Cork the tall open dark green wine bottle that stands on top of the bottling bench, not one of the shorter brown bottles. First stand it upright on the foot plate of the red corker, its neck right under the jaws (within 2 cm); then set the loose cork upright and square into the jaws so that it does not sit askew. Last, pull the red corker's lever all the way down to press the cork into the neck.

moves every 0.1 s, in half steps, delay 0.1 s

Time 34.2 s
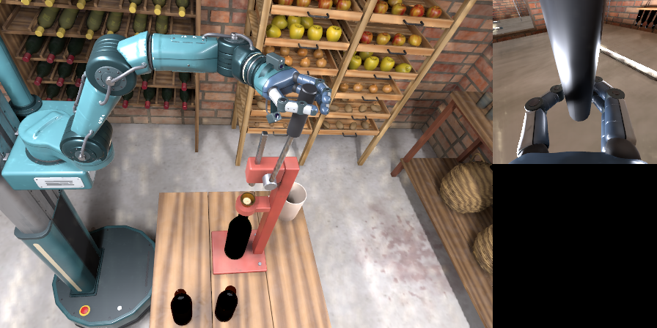C551 R536577341554477419582496557012t500486622i510513623m490513623e447598381

R438504491505516478500
R426508488507520472500
R422512488508522470500
R422518488508522470500e483496492
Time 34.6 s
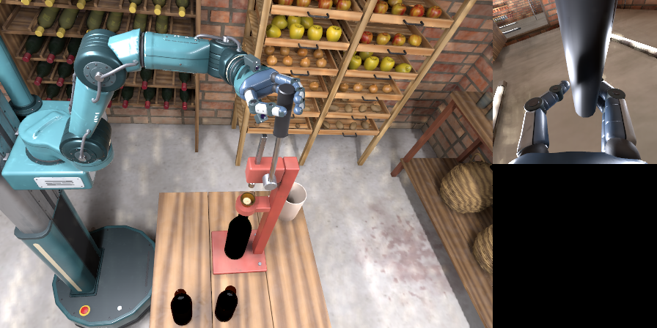C551 R522578339540472413586479546014t500486622i510514623m490514623e441596380

R424524489511522471500
R423528487512522470500
R426532488513522472500
R427536490515520471500m500499500
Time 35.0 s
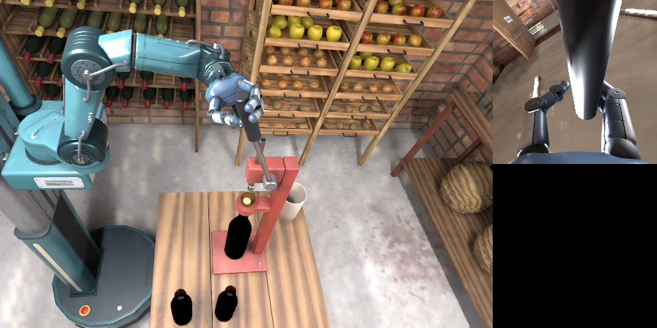C551 R507583337522472406586459532014t500486622i510514623m490514623e438595379

R430540491517520470500
R434544491517520470500
R437548492518518472500
R438550491518518472500
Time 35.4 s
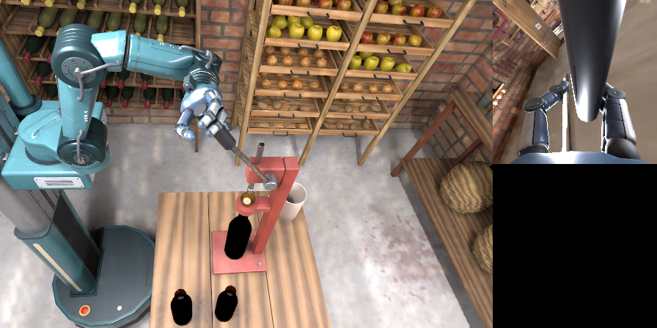C551 R490594335500482402576436512014t500486622i510514623m490514623e433594378

R441554492519518471500
R446558494521516470500
R451562494522514472500
R454564495522512472500
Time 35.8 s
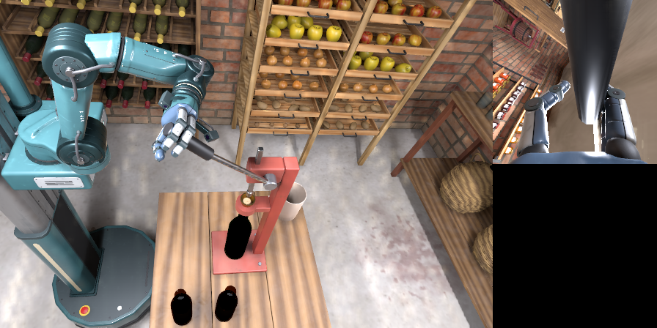C551 R478607333486498401561421494014t500486622i510514623m490514623e430594377

R456566496522512472500
R461568496522512472500m500499499
R467568496522508472500
R472564498519506474500
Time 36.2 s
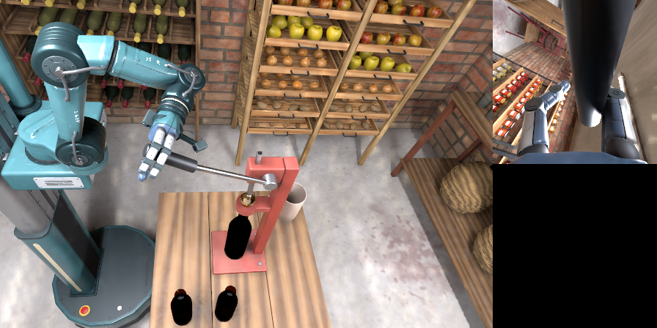C551 R469622333480517404542412476014t500486622i510514623m490513623e427593376

R479554497511504477500m500499500
R486546498507502481500
R488534499504500485500
R493524499501500488500
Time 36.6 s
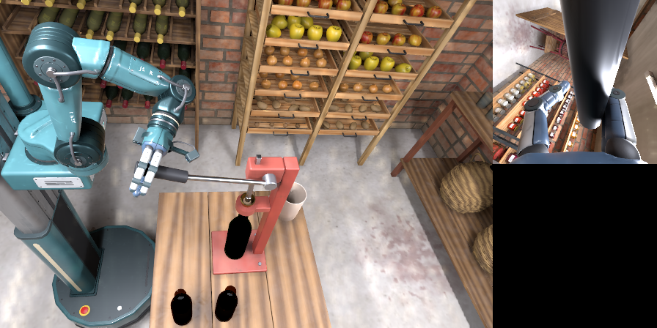C551 R465634332481527406527409469014t500486622i510514623m490513623e425593375

R493520499502500490500
R493520499503500492500
R493520499501500493500e503502492
R493526499500500491500i500498500m500497500
